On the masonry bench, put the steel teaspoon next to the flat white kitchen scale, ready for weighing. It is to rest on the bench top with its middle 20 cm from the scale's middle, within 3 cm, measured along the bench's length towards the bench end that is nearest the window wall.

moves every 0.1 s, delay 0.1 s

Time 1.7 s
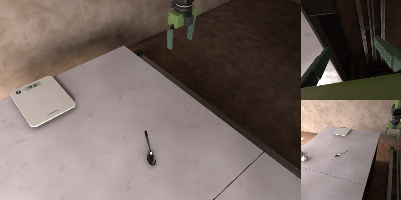C546 R532657488500600500577500563104e595508441

hold
B500500504
B501500515
B503500529
B504500543
B505500555
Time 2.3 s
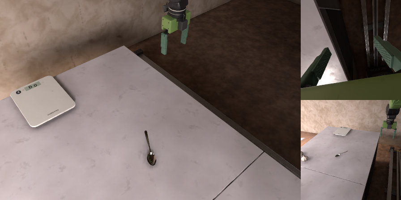C546 R520657472500600500572500569104e586508430

B505499564
B505499569
B506499571
B506499571
B506499567
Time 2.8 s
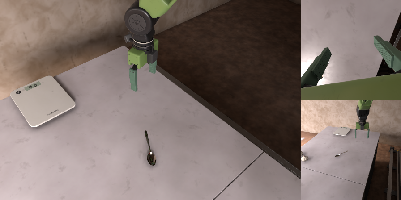C546 R490657417500600500552500586104e565508393

B505498559
B504498549
B502499537
B501500524
B501500510
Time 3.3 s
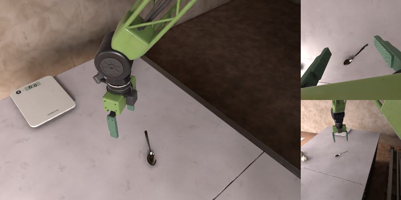C546 R479656377500600500536500593104e557508366

hold
hold
hold
hold
R507502495500507500466
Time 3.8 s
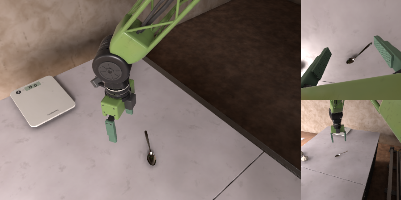C546 R479657376500600500536500593104e557508366

R514504491500514500500
R516504489500517500500
R515504490500517500500
R514503490500517500500
R514503491500517500500
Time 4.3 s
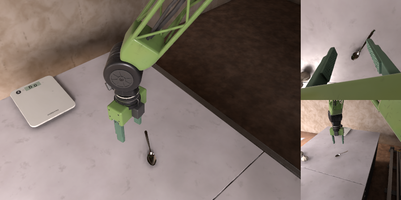C546 R487659371500600500562500578070e558505363

R513503492500517500500
R513503492500517500500
R512503491500517500500
R513504491500517499500
R513504491500516499500
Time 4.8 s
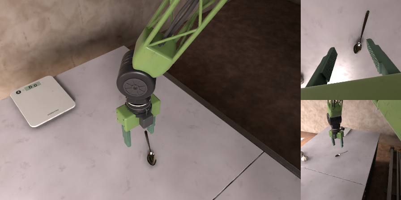C546 R494660366500600500584500554070e559502360

R513504491500516500500
R514504491500517500500
R514505491500517500500
R515506490500515500500
R515506489500513500500
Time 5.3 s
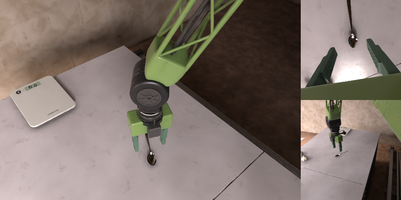C546 R501663361500600500597500525070e560500357

R510504493500508500500
hold
hold
hold
R495509517499500500460
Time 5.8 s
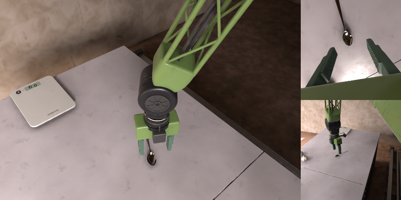C546 R504664359500600500598500518070e560500356

R491518533499501500460
R489525540499501500460
R490525535500500500467
R492524527
R495521515
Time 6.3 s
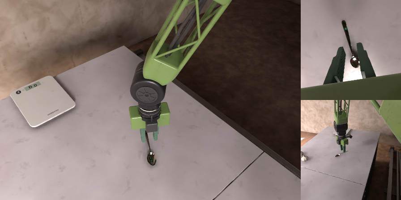C546 R499676377500600499598500517023e555512369

R498516507
R499512502
R500505500
hold
hold
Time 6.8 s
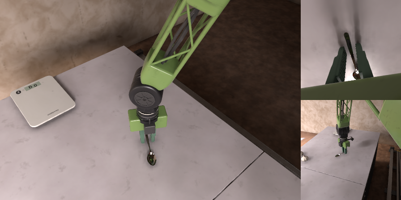C546 R498681379500600499598500517023e553517371

hold
R500500500500500500485
hold
hold
hold
R499498500
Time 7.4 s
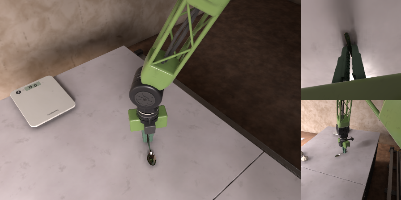C546 R498681379500600500598500517008e553517371

R497484500
R493468501500500500497
R485459501
R479463501
R485477501
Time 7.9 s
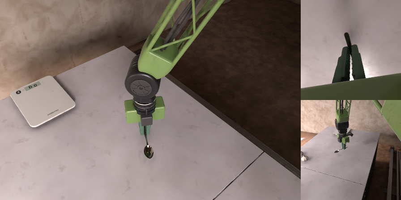C546 R494668379500600500598500517007e557508370

hold
hold
hold
R484497504
R466494508
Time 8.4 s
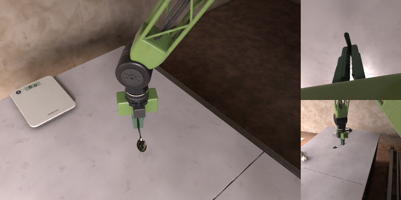C546 R490664380500600500598500517007e557508370

R456496510
R453498510
R451502510501500500500
R450503510
R450505509
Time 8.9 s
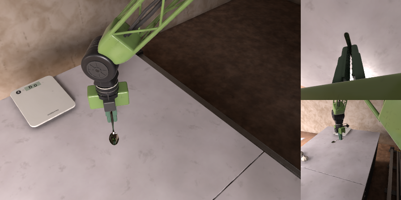C546 R465663385501600500598499517007e550525372

R451507510
R454511509
R456513508
R462519507
R469526506
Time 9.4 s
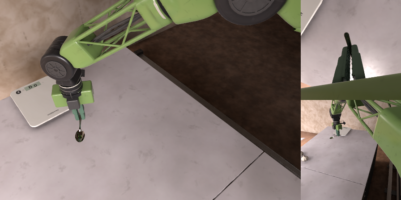C546 R440667390501600500598499517007e541557373

R478528505
R488526502
R495520501
R498515500
R499509500500500501500
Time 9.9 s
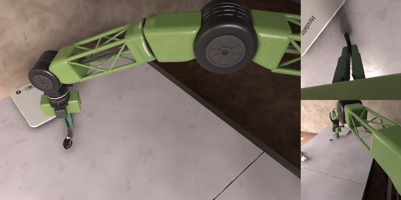C546 R432680391501600500598499517007e539578374

R500503500
hold
hold
R500501500500500500520
hold
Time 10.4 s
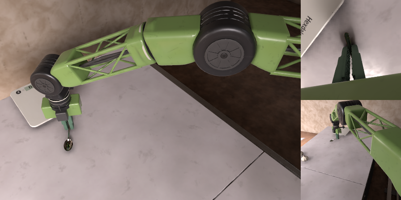C546 R432682391500600500598500517007e539577374

hold
hold
hold
hold
R500492499
R500475497
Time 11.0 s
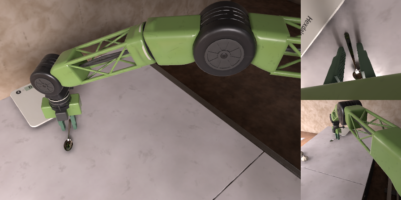C546 R432681391500600500598500517027e539576374

R499458492
R498451484
R497453477
R496458471
R496471476
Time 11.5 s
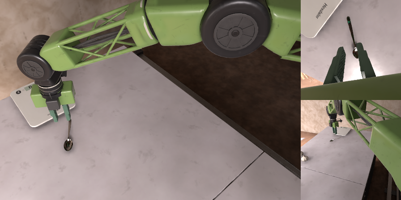C546 R431659383500600500598500517027e540558368

R499487488
hold
hold
hold
hold
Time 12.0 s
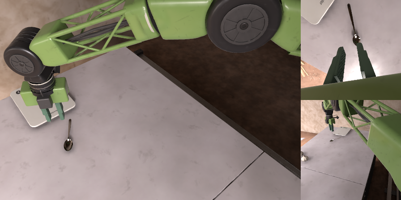C546 R430653378500600500598500517027e540556366

hold
hold
hold
hold
hold
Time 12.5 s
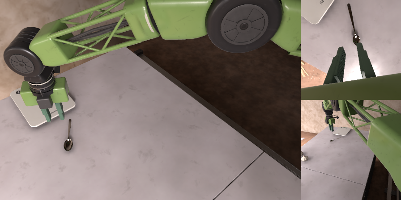C546 R430653378500600500598500517027e540556366

hold
hold
hold
hold
hold
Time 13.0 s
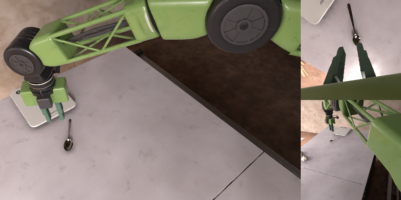C546 R430653378500600500598500517027e540556366

done
